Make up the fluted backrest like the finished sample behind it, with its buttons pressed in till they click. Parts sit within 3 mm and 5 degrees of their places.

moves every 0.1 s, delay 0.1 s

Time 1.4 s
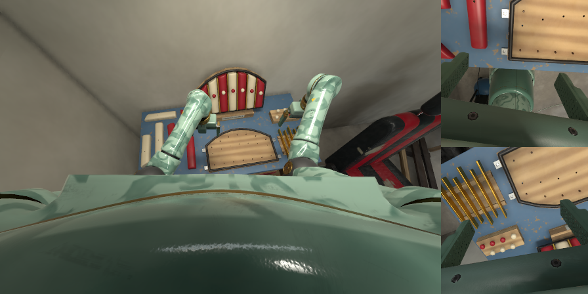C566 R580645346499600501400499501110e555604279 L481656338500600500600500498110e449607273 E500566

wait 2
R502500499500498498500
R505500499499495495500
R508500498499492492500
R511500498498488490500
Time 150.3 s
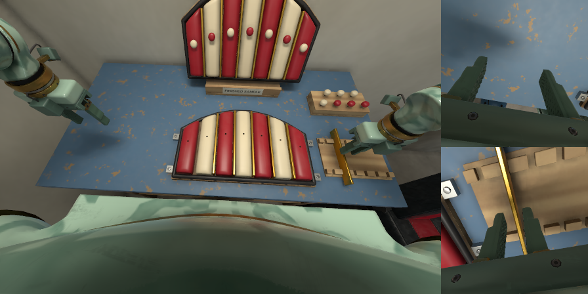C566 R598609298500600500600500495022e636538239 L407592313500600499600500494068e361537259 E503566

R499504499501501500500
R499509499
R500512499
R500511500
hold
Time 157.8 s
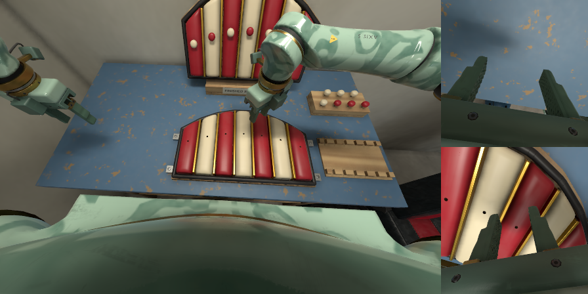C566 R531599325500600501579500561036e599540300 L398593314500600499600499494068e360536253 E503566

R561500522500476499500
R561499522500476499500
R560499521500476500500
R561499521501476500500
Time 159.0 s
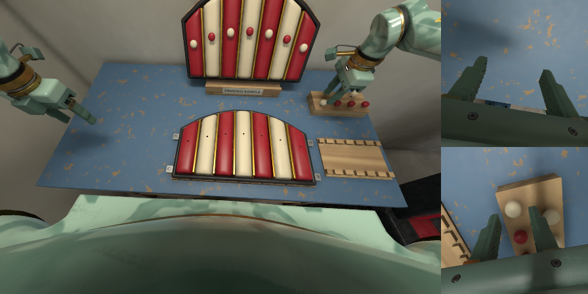C566 R593603347500600501506499600036e621535281 L398593314500600499600500494068e360536253 E503566

hold
hold
hold
R499499499
hold
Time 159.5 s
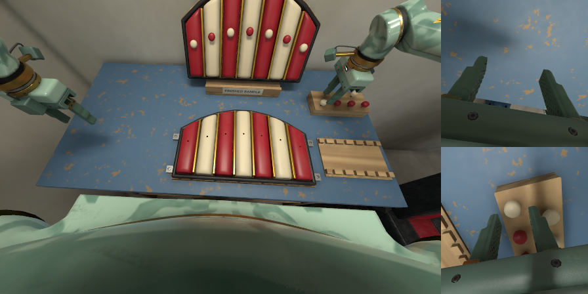C566 R593603347500600501506499600036e621535281 L398592314500600499600500494068e360536253 E503566

hold
hold
R500505498499500500500
R499511498
R499514498
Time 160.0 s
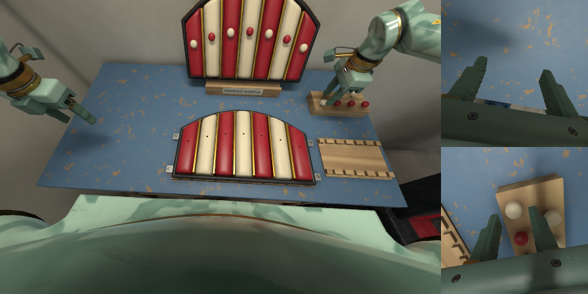C566 R593604347500600500506500600036e621535281 L398592314500600499600500494068e360536253 E503566

R500512499
R500507499
hold
R500500500
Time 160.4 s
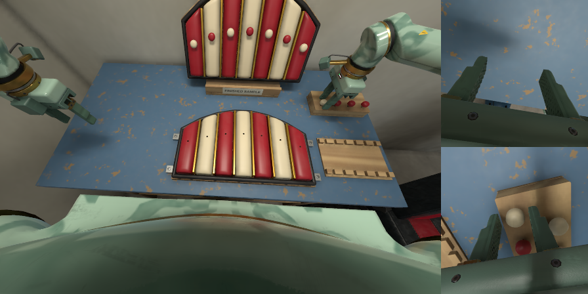C566 R593609346500600500506500600036e620538281 L398592314500600499600500494068e360536253 E503566

R500500500500499501497
hold
R500499499500500500500
hold
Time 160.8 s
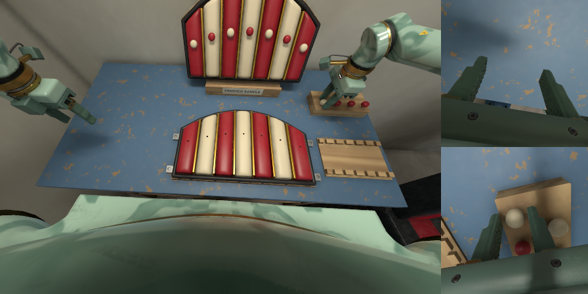C566 R593609347499600500505500600033e620538281 L398592314500600499600500494068e360536253 E503566

R500499500500500500467
hold
hold
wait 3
R500489500
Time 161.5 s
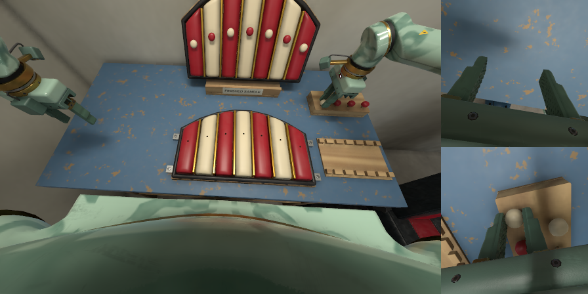C566 R593609347499600500505501600022e620538282 L398592314500600499600500494068e360536253 E503566

R500477500
R496466498
R488464496
R469471490
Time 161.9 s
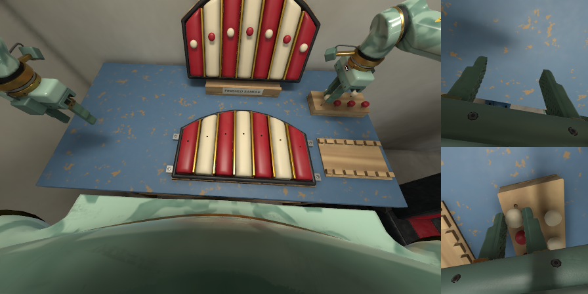C566 R592601346499600500505500600022e621534281 L398592314500600499600500494068e360536253 E503566

R450481485
R440490481
R437496480
R436499480
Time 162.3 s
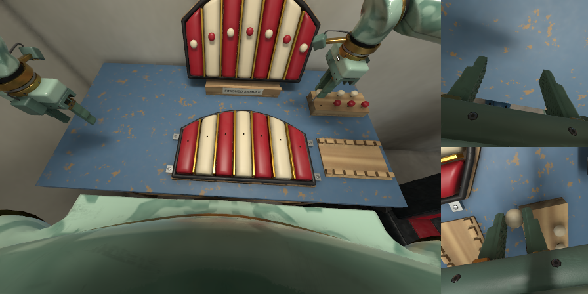C566 R577592342500600500505500600022e618530284 L398592314500600499600500494068e360536253 E503566

R435500480
R436500480
R437500480
R436500480
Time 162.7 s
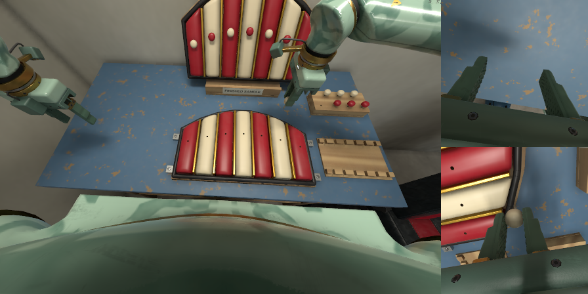C566 R547592333501600500505500600022e608531294 L398592314500600499600500494068e360536253 E503566

R436500480
R436500479
R436500479
R436500480
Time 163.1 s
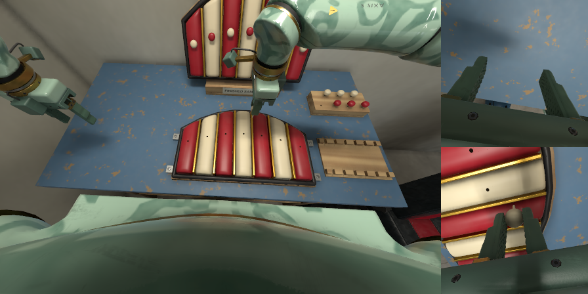C566 R521592324501600500505500600021e590532305 L398592314500600499600500494068e360536253 E503566

R437500481
R437500480
R437500480
R439504481
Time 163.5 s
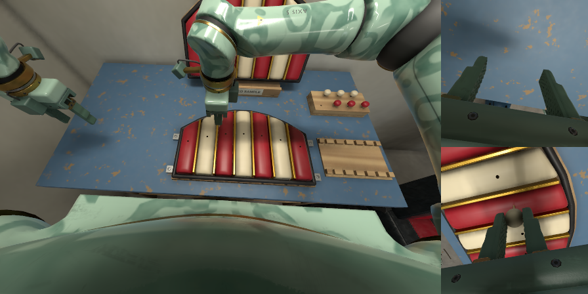C566 R494592316501600500505500600021e566533312 L398592314500600499600500494068e360536253 E503566

R445509483
R463516489501500501500
R483519495
R496513499
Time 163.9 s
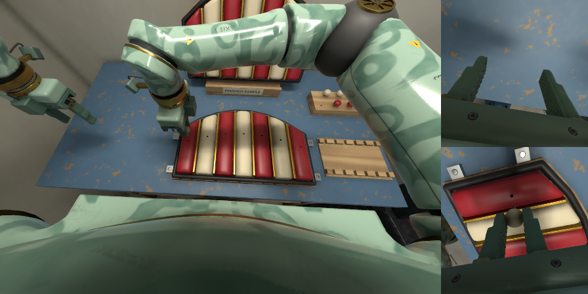C566 R473595310501600500505500600021e544536311 L398593314500600499600500494068e360536253 E503566

hold
hold
R500500500
hold
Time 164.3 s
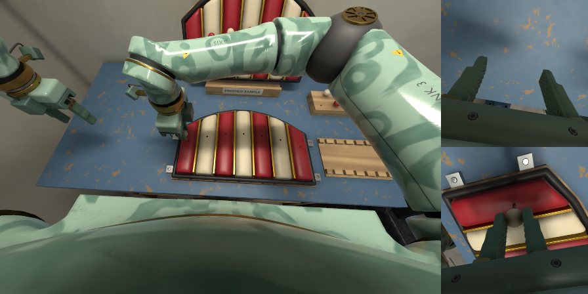C566 R471599309500600501505499600021e543538311 L398593314500600499600500494068e360536253 E503566

R502502500
R503504499500501500500
R503505499
R501505500
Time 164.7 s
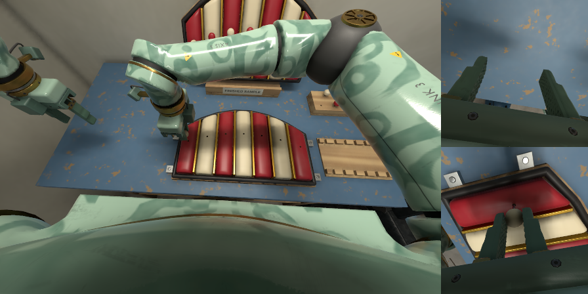C566 R471600309500600500506500600021e543539311 L398593314500600499600500494068e360536253 E503566

R500511500
R500517499e499514499
R501520499
R501518499500500500510
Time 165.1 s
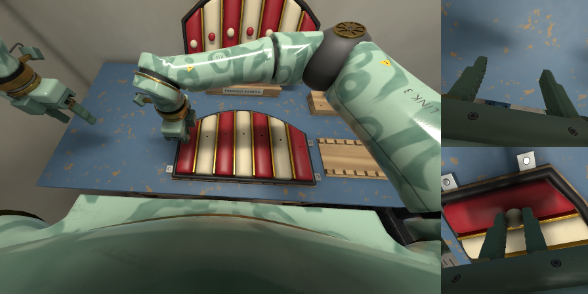C566 R471606309500600500506500600021e543542310 L398592314500600499600500494068e360536253 E503566

R501511499500500500508
R500502499
R500492499
R500486499
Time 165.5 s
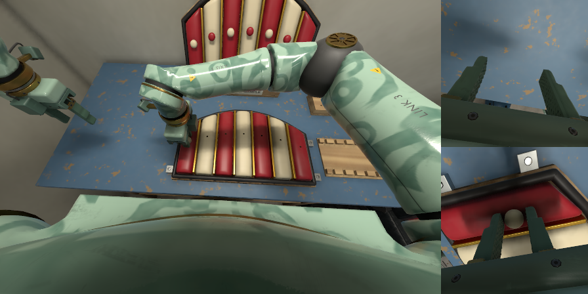C566 R472610309500600500506500600029e543545310 L398592314500600499600500494068e360536253 E503566

R500489500
R500495500
hold
hold
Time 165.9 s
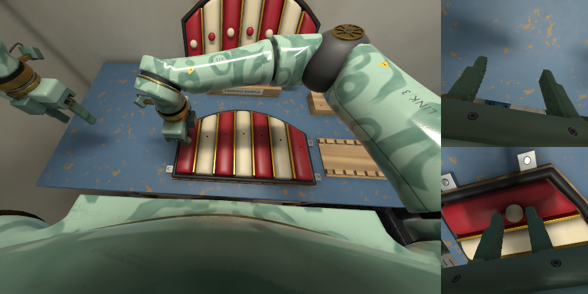C566 R471606309500600500506500600029e543543310 L398592314500600499600500494068e360536253 E503566

R501499499500500500471
hold
hold
R500500500
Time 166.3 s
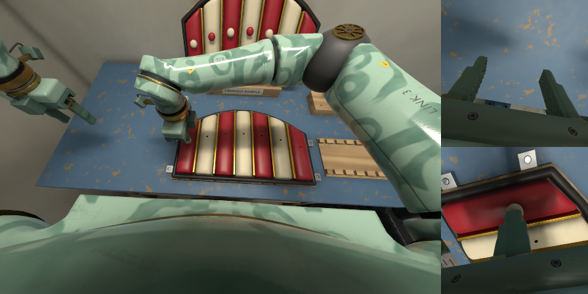C566 R472606309500600500506500600000e544543310 L398592314500600499600500494068e360536253 E503566

R500503500
R500508500
R500510500
R500510499
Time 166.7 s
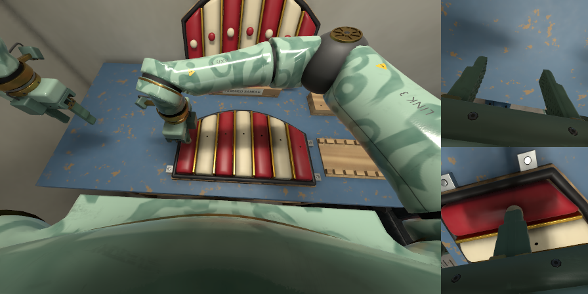C566 R472607309500600500506500600000e543544310 L398592314500600499600500494068e360536253 E503566

R500511499
hold
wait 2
R501499500
R505488501500500500536
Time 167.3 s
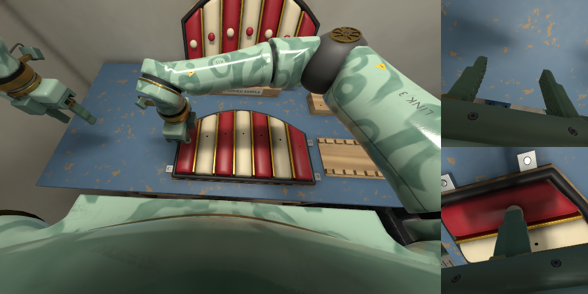C566 R471607309500600501506499600000e543544311 L398592314500600499600500494068e360536254 E503566

R522479506500500500500
R542476511
R556484515e555490503
R562493517e561496499
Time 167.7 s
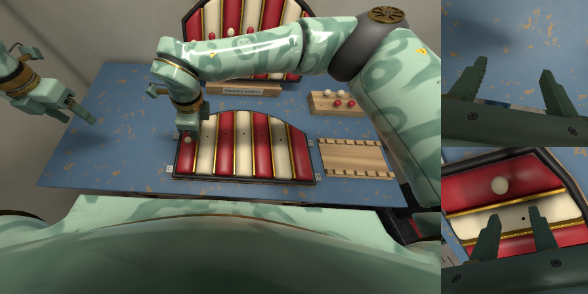C566 R483599312500600501506499600036e552539312 L398592314500600499600499494068e360536253 E503566

R564499518
R564500518
R565499518
R565499517
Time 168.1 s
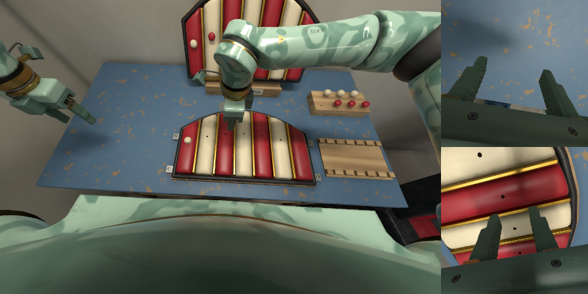C566 R506599319500600500506500600036e578537309 L398592314500600499600499494068e360536253 E503566

R565499518
R564500518
R564500517
R564499518
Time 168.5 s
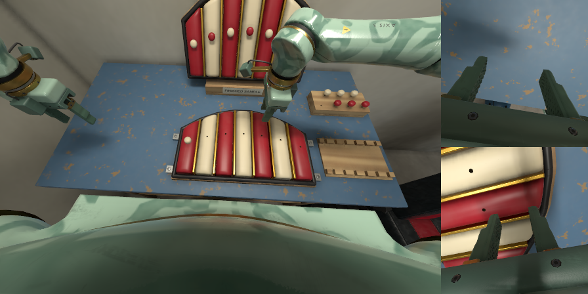C566 R537599327500600500506500600036e600534300 L398592314500600499600499494068e360536253 E503566

R564499518
R564499518
R563500517
R563500517
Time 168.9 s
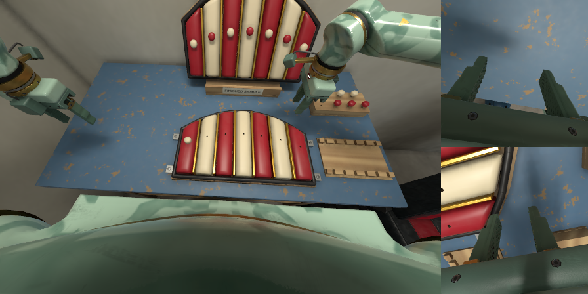C566 R564599335499600500506500600036e615532287 L398592314500600499600499494068e360536253 E503566

R564500517
R564500518
R560502517
R556505516
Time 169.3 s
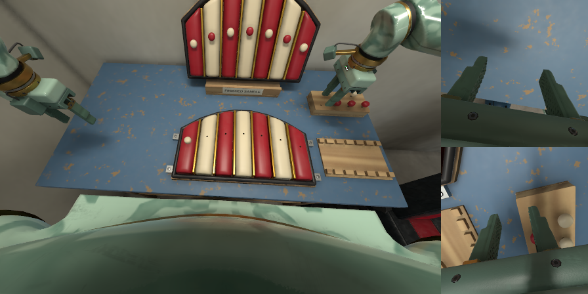C566 R591599342499600500506500600036e622532278 L398592314500600499600500494068e360536253 E503566

R540510511
R523513506
R509509502
R502503501
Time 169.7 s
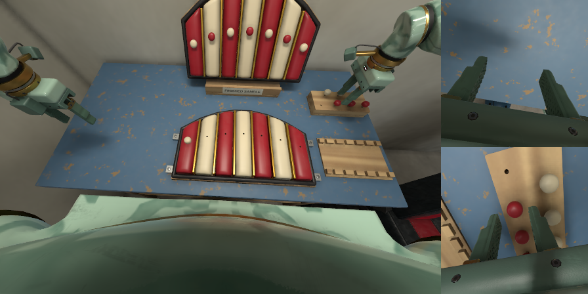C566 R605603346499600500506500600036e623534277 L398592314500600499600500494068e360536253 E503566

hold
hold
R499505499
R498511498500499499500
R498513499
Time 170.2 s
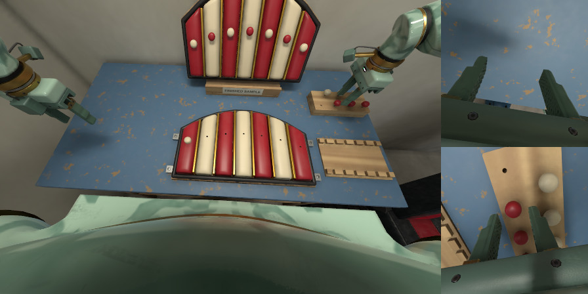C566 R606604346500600500506500600036e623535277 L398592314500600499600500494068e360536253 E503566

R499511500
R500507499
hold
hold
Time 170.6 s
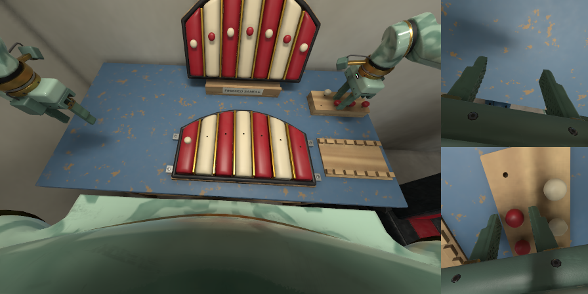C566 R605609346501600500505500600036e623537278 L398592314500600499600500494068e360536253 E503566

R500499500501500500496
hold
hold
hold
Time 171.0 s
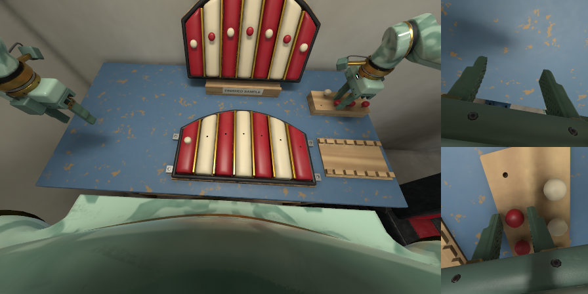C566 R605609346501600501505499600032e623537277 L398592314500600499600500494068e360536253 E503566

R500500499500500500468
hold
hold
R500500500
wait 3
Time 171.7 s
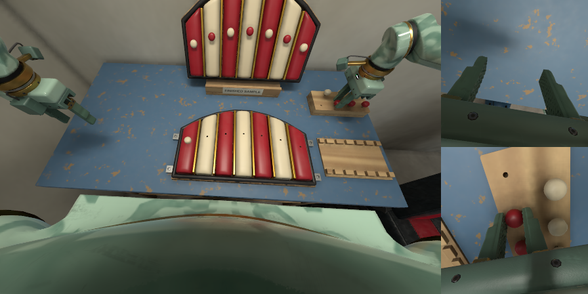C566 R605609346501600501505499600022e623537277 L398592314500600499600500494068e360536253 E503566

R500489500
R499478500
R496468499
R490465496
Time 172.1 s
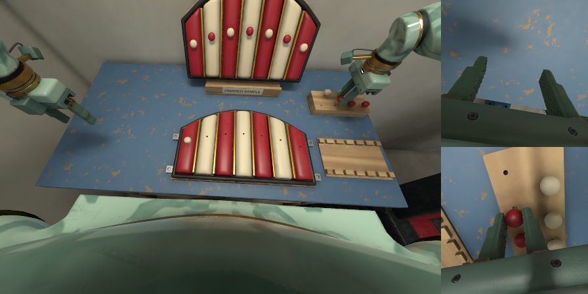C566 R605603346501600501505499600022e623535277 L398592314500600499600500494068e360536253 E503566

R472470492
R452479487
R441489484499500500500
R438496483
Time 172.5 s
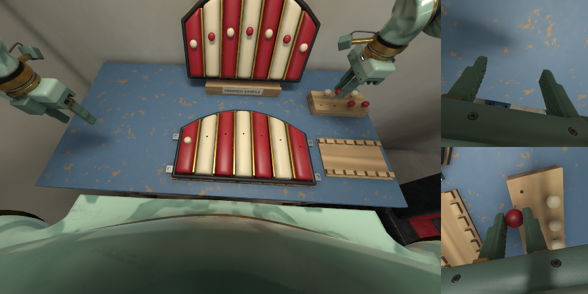C566 R590592342501600501505499600022e623530277 L398592314500600499600500494068e360536253 E503566

R437500483
R437500483
R437500482
R437500482
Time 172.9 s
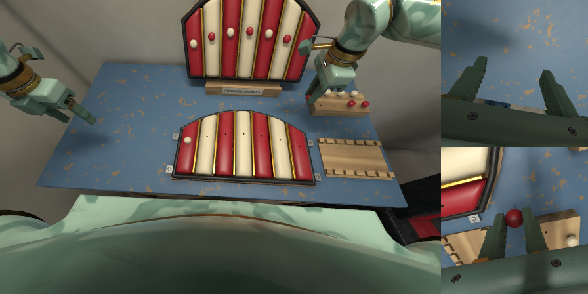C566 R564591335502600501505499600022e618530284 L398592314500600499600500494068e360536253 E503566

R437500483
R437500483
R437500482500500502500
R438500482
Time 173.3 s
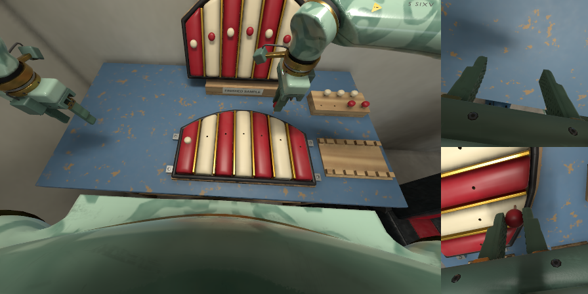C566 R541592329502600501505499600022e605530296 L398592314500600499600500494068e360536253 E503566

R438500483
R438500483
R437500483
R438501483
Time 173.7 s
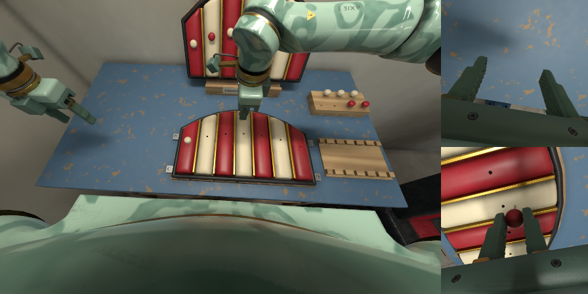C566 R515592322501600500505500600022e585532307 L398592314500600499600500494068e360536253 E503566

R441505484
R447510485
R465515490
R484518496
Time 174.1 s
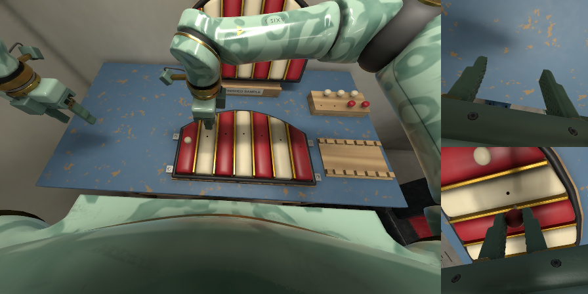C566 R488595314501600500505500600022e562534312 L398592314500600499600500494068e360536253 E503566

R496513499
hold
R500500500
hold
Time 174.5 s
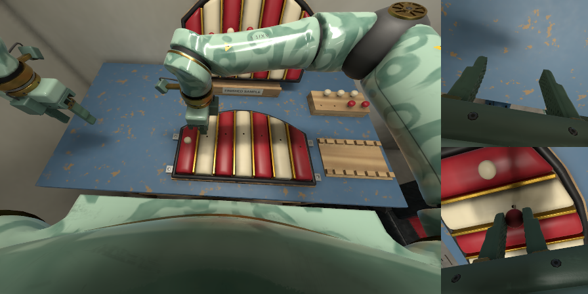C566 R486599314500600501505499600022e558538312 L398592314500600499600500494068e360536253 E503566

hold
R502502498499501500500
R504503497
R503504497
R502505499
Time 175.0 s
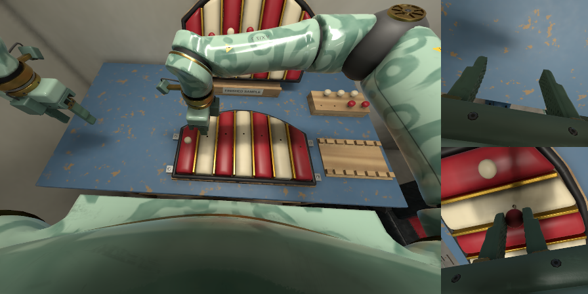C566 R487600313500600500506500600022e559538312 L398592314500600499600500494068e360536253 E503566

R501511499
R500517500
R500520500
R500518500500500500510
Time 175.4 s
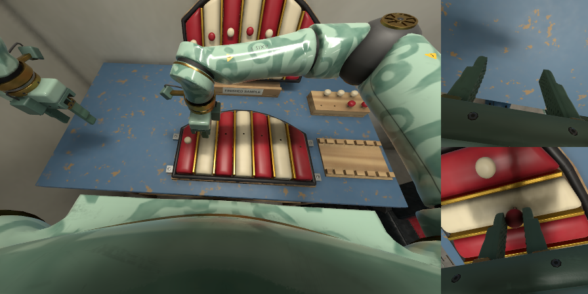C566 R487604313500600500506500600022e559541312 L398592314500600499600500494068e360536253 E503566

R500511500500500500508
hold
hold
R500498499
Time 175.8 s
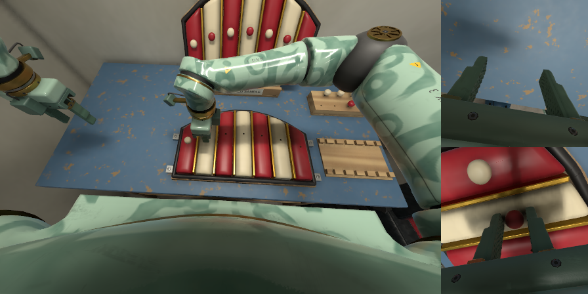C566 R487610313500600499506501600030e558544312 L398592314500600499600500494068e360536253 E503566

R501492500
R501487500
R501489499
R500494499
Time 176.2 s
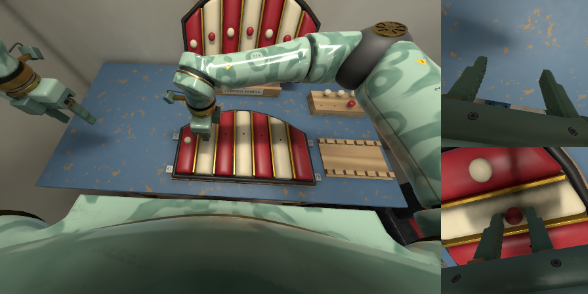C566 R487607313500600500506500600030e559542312 L398592314500600499600500494068e360536253 E503566

R500498500
hold
R500500500500500500471
hold
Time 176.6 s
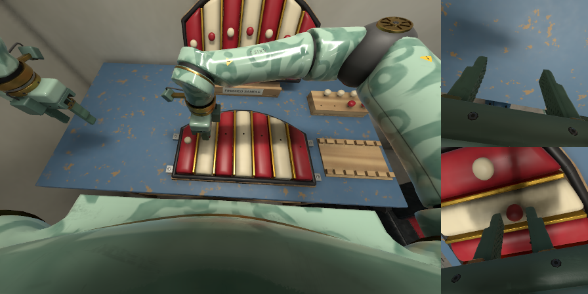C566 R487606313500600500506500600030e559541312 L398592314500600499600500494068e360536253 E503566

hold
hold
R501500499
R501505499
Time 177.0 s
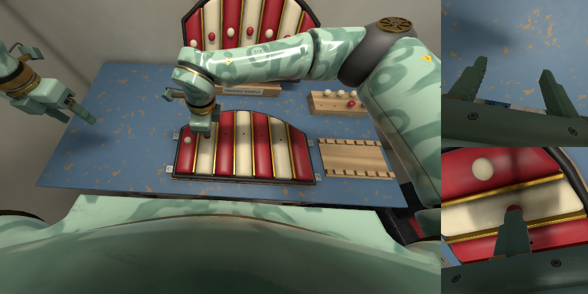C566 R487606313500600499506501600000e559542312 L398592314500600499600500494068e360536253 E503566

R500510499
R500510500
R500510500
hold
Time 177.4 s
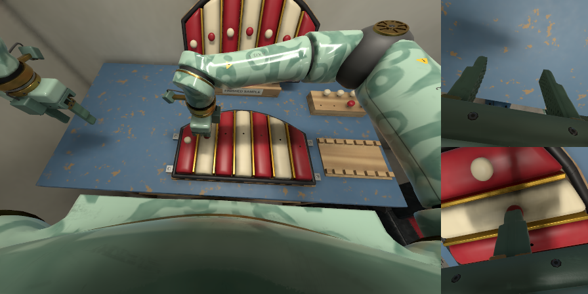C566 R487607314500600500506500600000e559543312 L398592314500600499600500494068e360536254 E503566

hold
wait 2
R501499500
R504488501500500500536
R521479506
